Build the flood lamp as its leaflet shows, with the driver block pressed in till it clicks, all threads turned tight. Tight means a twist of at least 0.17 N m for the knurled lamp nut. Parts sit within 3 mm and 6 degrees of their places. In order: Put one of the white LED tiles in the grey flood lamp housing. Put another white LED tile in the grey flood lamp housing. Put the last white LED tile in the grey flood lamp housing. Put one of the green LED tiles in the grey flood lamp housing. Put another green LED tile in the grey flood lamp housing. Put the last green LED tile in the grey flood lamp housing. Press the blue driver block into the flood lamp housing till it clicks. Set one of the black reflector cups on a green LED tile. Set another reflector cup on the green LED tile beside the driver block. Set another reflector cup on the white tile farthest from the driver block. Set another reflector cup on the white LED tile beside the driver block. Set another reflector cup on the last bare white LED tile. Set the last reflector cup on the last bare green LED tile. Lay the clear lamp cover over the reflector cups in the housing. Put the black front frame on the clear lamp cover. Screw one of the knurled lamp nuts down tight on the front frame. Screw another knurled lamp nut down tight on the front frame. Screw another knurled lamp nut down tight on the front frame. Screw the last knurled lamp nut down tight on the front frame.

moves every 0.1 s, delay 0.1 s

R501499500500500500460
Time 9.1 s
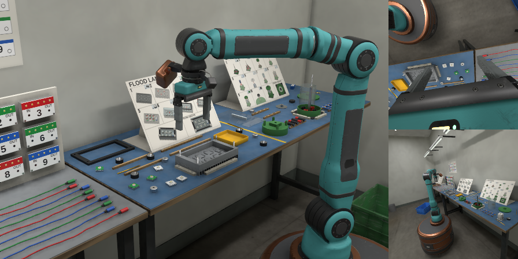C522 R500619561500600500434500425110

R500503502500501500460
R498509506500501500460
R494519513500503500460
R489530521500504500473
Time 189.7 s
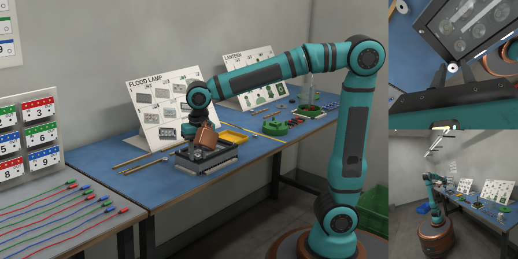C522 R504671613500600500590500544034

R501499500500424500500
R501498500500434500500
R501499500500455500500
hold
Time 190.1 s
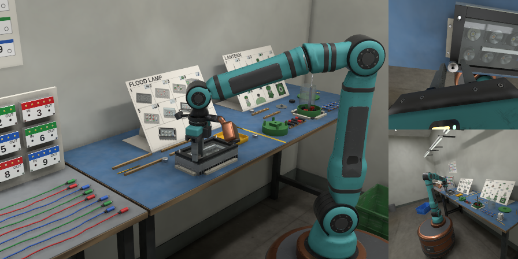C522 R504671613500600500534500594034

hold
hold
R502498500500499500500
hold
hold
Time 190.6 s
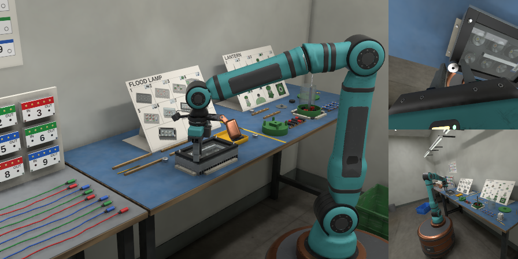C522 R504671613500600500522500598034

hold
R501499500500523500466
R501499500500546500500
R501499500500566500500
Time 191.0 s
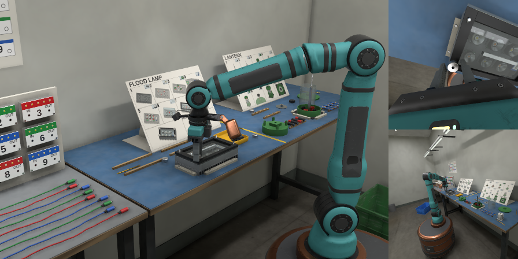C522 R504671613500600500530500596025

R501499501500574500500
R501499501500576500500
R501499501500576500500
R501499501500577500500
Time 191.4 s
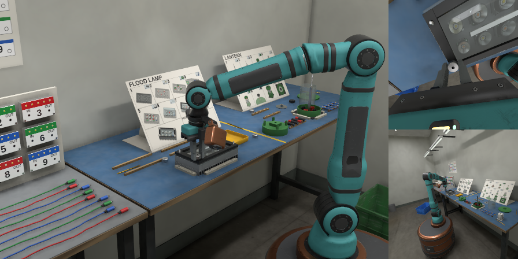C522 R504671613500600500588500548023

R501499501500577500500
R502499501500577500500
R502499501500576500500
R502499501501576500500
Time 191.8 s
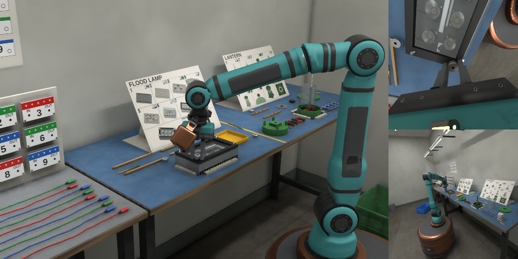C522 R504671613500600500595500469023

R502499501501577500500
R502499501501577500500
R503499501501577500500
R503499501501577500500
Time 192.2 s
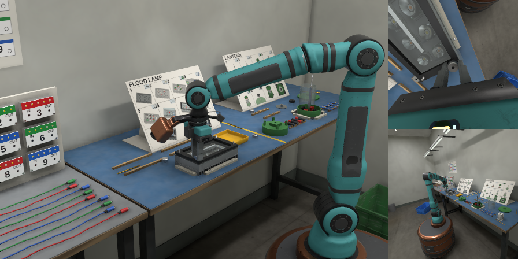C522 R504671613500600500542500409023

R503499501501577500500
R503499500500577500500
R503499500500576500500
R503499500500576499500
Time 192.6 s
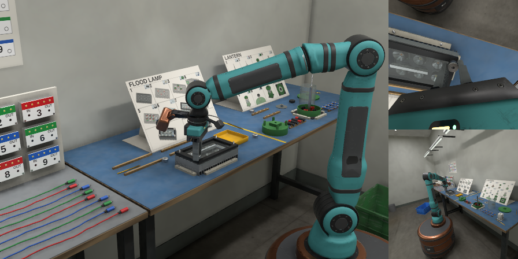C522 R504671613500600500463500407023

R503499500500576499500
R502499500500577499500
R502499500500577499500
R502499500500577499500
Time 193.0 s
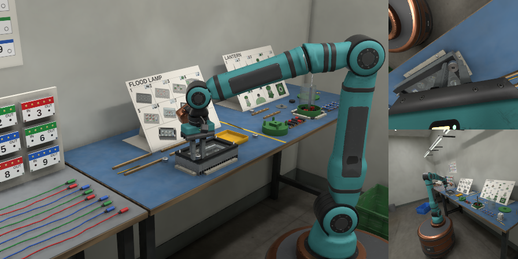C522 R504671613499600500407499463023

R502499500500577499500
R502499499500577499500
R502499499500577499500
R501499499500576500500
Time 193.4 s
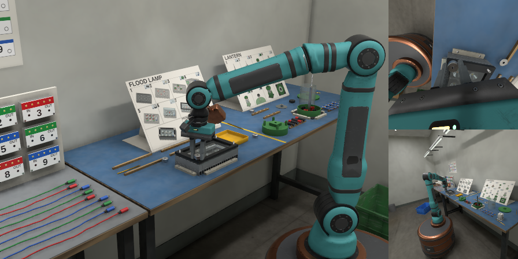C522 R504671613500600500410499543023

R501499500500576500500
R501499500499566500500
R501499500499545500500
hold
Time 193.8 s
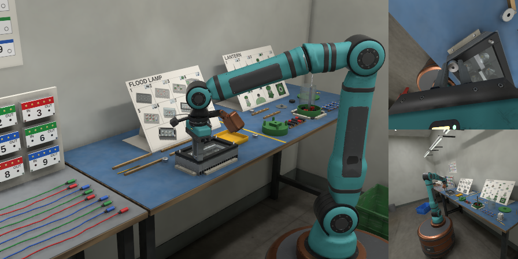C522 R504671613500600501466500594023

hold
hold
R501499500500501500500
hold
